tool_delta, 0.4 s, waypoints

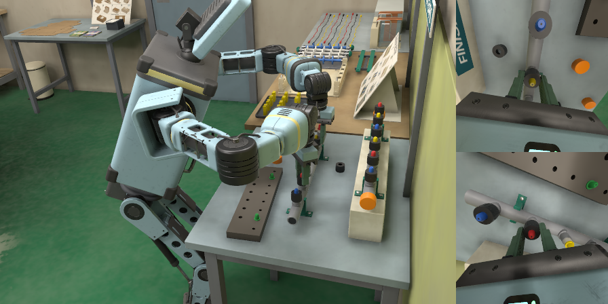R 169 751 1128, 0 100 0, -27 0 96, 30. L 253 751 1369, 0 100 0, -90 0 43, 30. Base. Camera 855, -4 49 87, 100 8 0

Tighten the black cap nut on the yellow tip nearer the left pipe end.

R501499501500500608492 L501500501500500607492 B500500500
